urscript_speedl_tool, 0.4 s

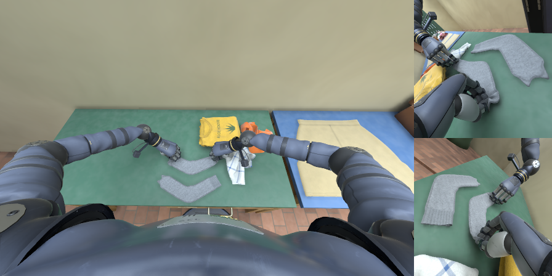R 57 687 295, -7 100 0, -100 -7 3, 0, tips 16 45 122, 20 58 126, 4 55 124, -13 52 122, -28 54 110. L -193 714 310, 3 100 -1, -94 4 33, 0, tips 17 -45 120, 21 -60 124, 4 -60 123, -12 -60 122, -28 -62 110. Base. Head 3 58. Camera 1529, 0 85 53, 100 0 0

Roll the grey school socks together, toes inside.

speedl(in_tool([0.000, 0.000, 0.000, 0.00, 0.00, 0.00]), a=5) # right
rq_move(255) # right
set_thumb([0.000, 0.000, 0.000]) # right
set_index([0.000, 0.000, 0.000]) # right
set_middle([0.000, 0.000, 0.000]) # right
set_ring([0.000, 0.000, 0.000]) # right
set_little([0.000, 0.000, 0.000]) # right
speedl(in_tool([-0.002, -0.006, 0.000, 0.00, 0.00, 0.00]), a=5) # left
rq_move(255) # left
set_thumb([-0.002, -0.008, -0.001]) # left
set_index([0.000, 0.005, -0.001]) # left
set_middle([0.000, 0.007, -0.001]) # left
set_ring([0.000, 0.008, 0.000]) # left
set_little([0.000, 0.008, 0.000]) # left
set_base([0.000, 0.000, 0.000])
set_head([0.00, 0.00])
